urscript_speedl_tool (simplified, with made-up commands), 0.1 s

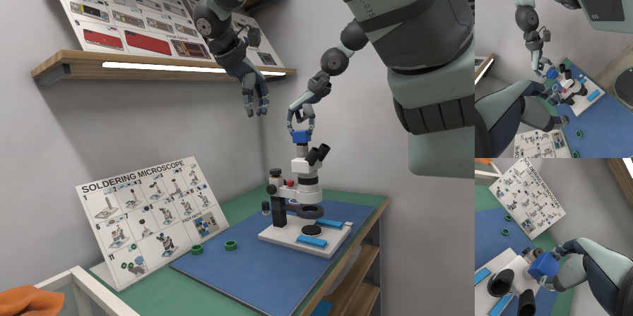R 177 80 771, -1 100 0, -79 -1 61, 37, tips 12 14 104, 20 63 106, 6 64 105, -8 35 47. L 41 6 594, 1 100 0, -59 0 -81, 30, tips 12 -18 105, 20 -60 105, 5 -61 105, -9 -34 55. Base. Camera 420, -2 18 98, 99 11 0

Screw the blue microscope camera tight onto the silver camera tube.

right: speedl(in_tool([-0.005, 0.007, -0.010, 0.00, -0.03, 2.02]), a=5)
right: rq_move(184)
right: set_thumb([0.000, 0.000, 0.000])
right: set_index([0.000, 0.000, 0.000])
right: set_middle([0.000, 0.000, 0.000])
right: set_ring([0.000, 0.000, 0.000])
left: speedl(in_tool([0.000, 0.000, 0.000, 0.00, 0.00, 0.00]), a=5)
left: rq_move(160)
left: set_thumb([0.000, 0.000, 0.000])
left: set_index([0.000, 0.000, 0.000])
left: set_middle([0.000, 0.000, 0.000])
left: set_ring([0.000, 0.000, 0.000])
set_base([0.000, 0.000, 0.00])
